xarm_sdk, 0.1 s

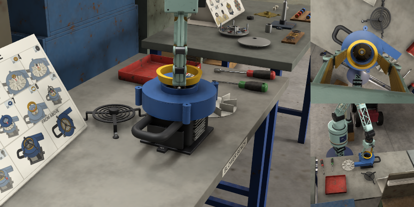R 722 -43 195, 0 0 -100, -8 -100 0, 120. Base. Camera 817 1107 603, -3 -92 -40, -100 3 0
arm.set_servo_cartesian([721.7, -42.5, 194.9, -179.8, 0.1, -4.4])
arm.set_gripper_position(579)
base.move(0.0, 0.0, 0.0)

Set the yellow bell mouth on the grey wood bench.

arm.set_servo_cartesian([740.9, -75.0, 197.9, -179.8, 0.1, -4.4])
arm.set_gripper_position(532)
base.move(-0.1, 0.1, 0.0)
